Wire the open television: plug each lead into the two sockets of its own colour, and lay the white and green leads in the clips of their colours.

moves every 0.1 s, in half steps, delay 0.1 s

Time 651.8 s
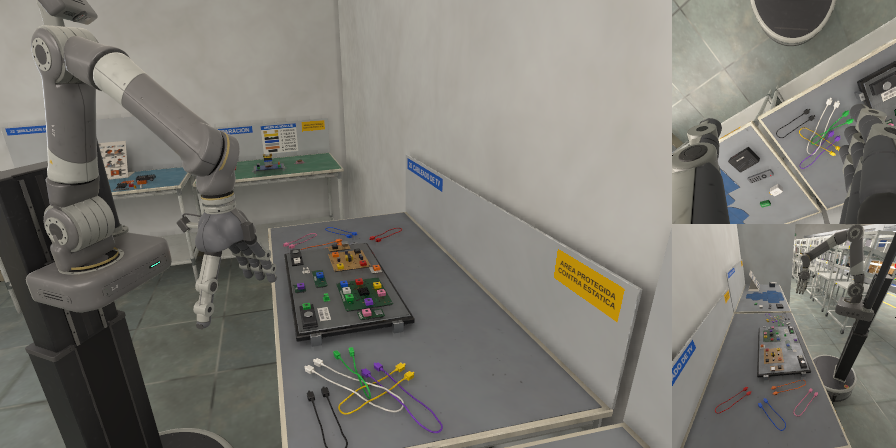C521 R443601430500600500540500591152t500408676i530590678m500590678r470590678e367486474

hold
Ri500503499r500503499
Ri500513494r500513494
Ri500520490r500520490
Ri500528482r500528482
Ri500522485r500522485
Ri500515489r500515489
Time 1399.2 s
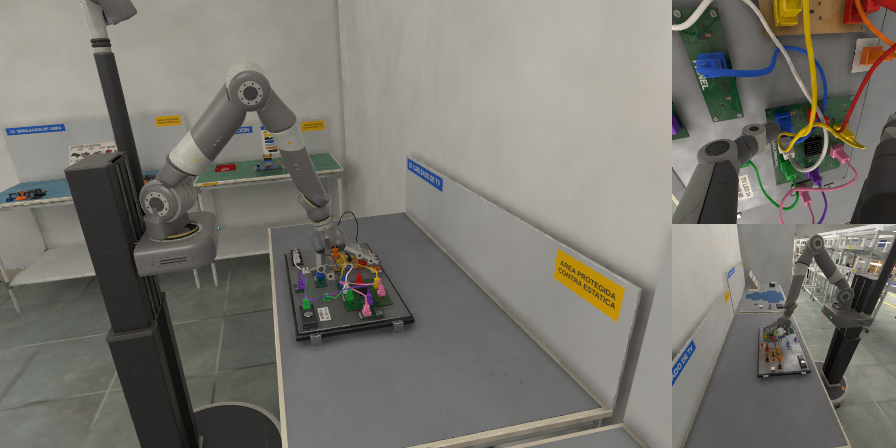C521 R494662556525597497597475505119t500483676i530623658m500625657r470626655e445508522

R497490500t500487503i500502498m500491507r500498501
R492478499t500428501m500464522
R488464497t500414495m500467520r500499501
R486452498t500438496
R485436494500500503500t500474494
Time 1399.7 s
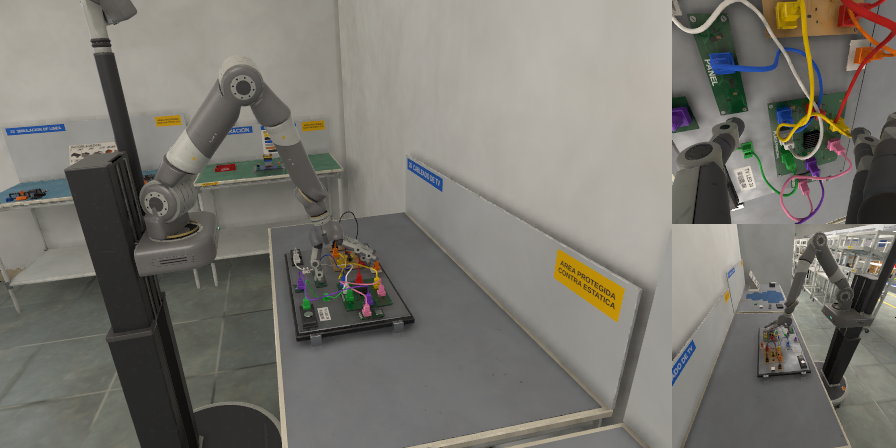C521 R492656556525597497597475505150t500421681i530623659m500594677r470625656e441505521

R483424490500500507500t500494497
R479418486502498513500t500498499e439466446
R477418483504498515500e438472444
R469416476503500518500e426466468
R459416469503500520500e413458501
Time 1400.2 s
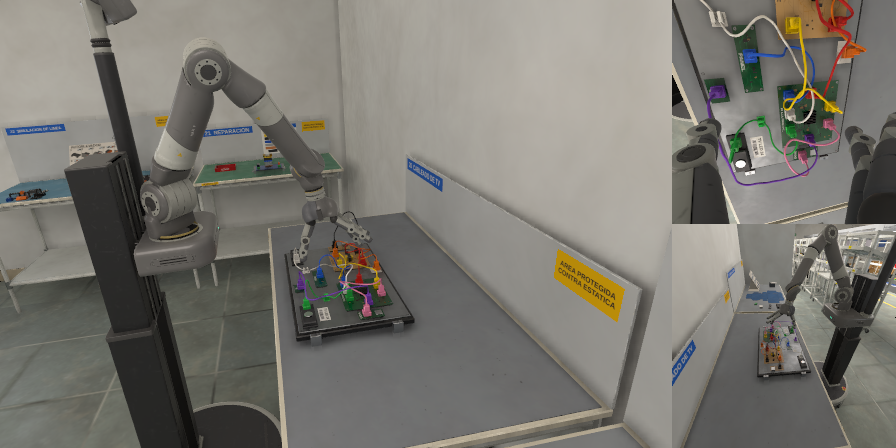C521 R486634552517599498598483506152t500407676i530623659m500591678r470625657e424494512

R449422463503500518500e406458516
R444430459502500516500e404464525
R443438455501500514500e407470540
R447446460501500512500
R460460470500500510500
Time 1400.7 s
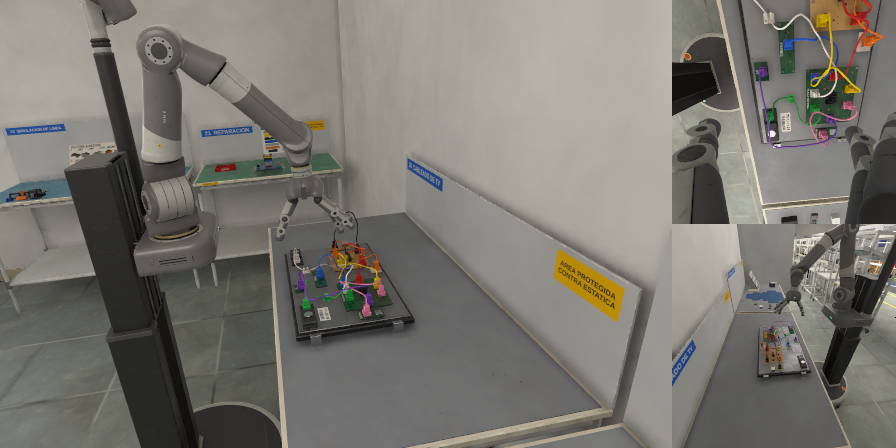C521 R472614541504600500600496506152t500407676i530623659m500591678r470625657e398484518

R473474481
R486486488
hold
hold
hold
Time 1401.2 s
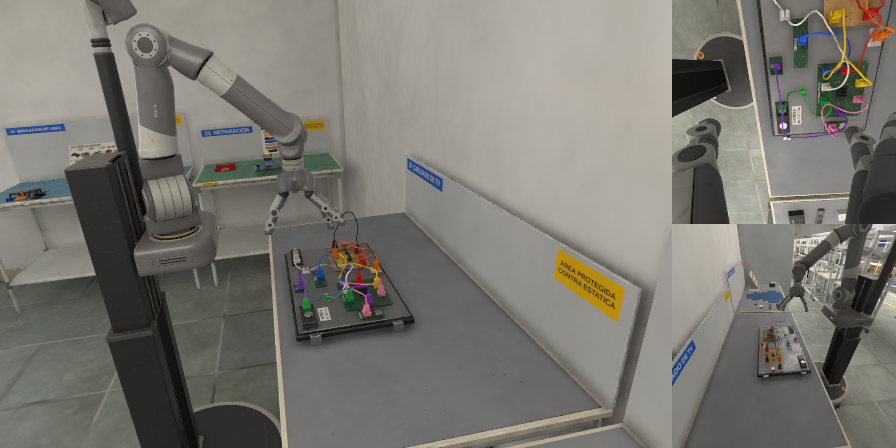C521 R466609538501600500600499506152t500407676i530623659m500591678r470625657e387482531

hold
hold
hold
hold
hold
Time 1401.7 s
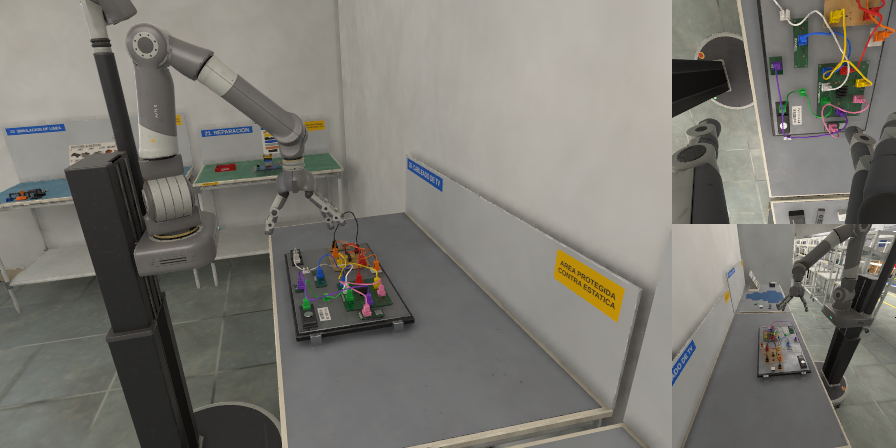C521 R467609538500600500600500506152t500407676i530623659m500591678r470625657e387482530

hold
hold
hold
hold
hold
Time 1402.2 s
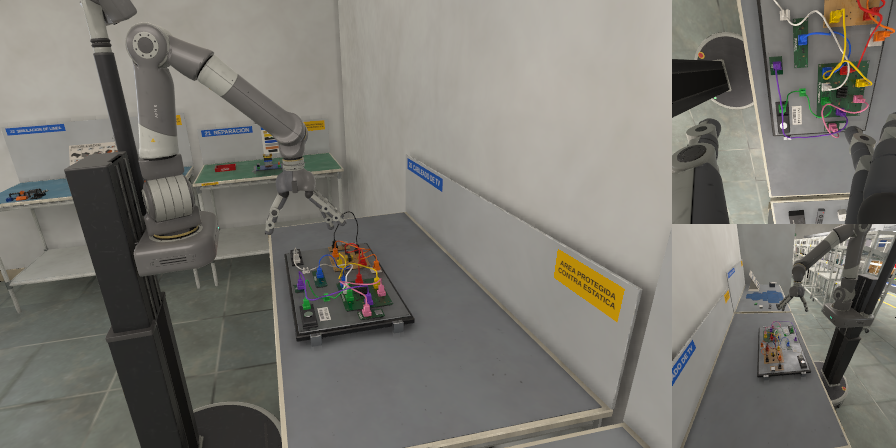C521 R466609538500600500600500506152t500407676i530623659m500591678r470625657e387482530

done
